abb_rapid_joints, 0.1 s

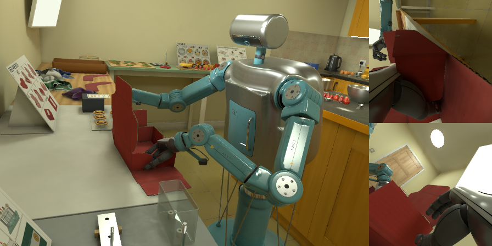R joints 55 32 -15 65 125 -79 -84, 606 -203 119, 24 79 -56, 4 57 82, 43, tips 15 19 124, 21 76 125, 4 79 125. L joints 40 32 -38 119 34 -58 -50, 566 101 18, 75 6 -66, -9 100 0, 0, tips 14 -35 125, 21 -47 124, 5 -49 123. Torso joints 189. Base. Camera 784 923 458, -36 -88 -31, -93 35 10
T_ROB_R: MoveAbsJ [54.6,32.4,-14.8,65.3,125.2,-79.0,-84.1], vmax, fine, tool0;
T_ROB_R: g_MoveTo 43.1;
T_ROB_R: Set_thumb [15.4,19.2,124.1];
T_ROB_R: Set_index [21.0,75.7,125.1];
T_ROB_R: Set_middle [4.0,78.9,125.0];
T_ROB_L: MoveAbsJ [40.1,31.9,-37.6,118.9,34.0,-57.7,-49.9], vmax, fine, tool0;
T_ROB_L: g_MoveTo 0.0;
T_ROB_L: Set_thumb [13.9,-35.0,125.0];
T_ROB_L: Set_index [20.6,-47.1,123.6];
T_ROB_L: Set_middle [4.9,-48.7,122.9];
Set_torso [189.3];
Set_base [0.0,0.0,0.0];

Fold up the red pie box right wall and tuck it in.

T_ROB_R: MoveAbsJ [55.1,32.6,-14.6,63.3,125.3,-80.4,-85.0], vmax, fine, tool0;
T_ROB_R: g_MoveTo 48.2;
T_ROB_R: Set_thumb [14.8,15.2,124.1];
T_ROB_R: Set_index [20.7,78.7,125.3];
T_ROB_R: Set_middle [4.0,79.2,124.6];
T_ROB_L: MoveAbsJ [38.7,32.4,-38.1,117.5,33.9,-54.8,-51.6], vmax, fine, tool0;
T_ROB_L: Set_thumb [17.3,-58.1,116.4];
T_ROB_L: Set_index [20.3,-39.5,119.8];
T_ROB_L: Set_middle [5.0,-47.3,122.2];
Set_torso [188.5];
Set_base [0.0,-0.1,0.0];
